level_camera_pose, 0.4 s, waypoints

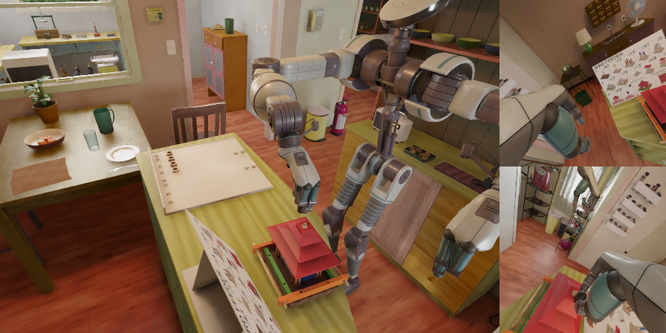R 162 550 622, 1 100 -3, 29 -3 -96, 8, tips 21 39 153, 23 79 155, 9 56 79. L 406 474 364, 0 100 0, 77 0 63, 15, tips 21 -33 153, 23 -83 155, 8 -54 93. Base. Camera 822, 1 56 83, 100 -2 0
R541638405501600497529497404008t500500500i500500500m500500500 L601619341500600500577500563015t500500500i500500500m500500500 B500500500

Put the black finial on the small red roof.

R543641398501600496529496404000t501515496i502485496 Li500501500
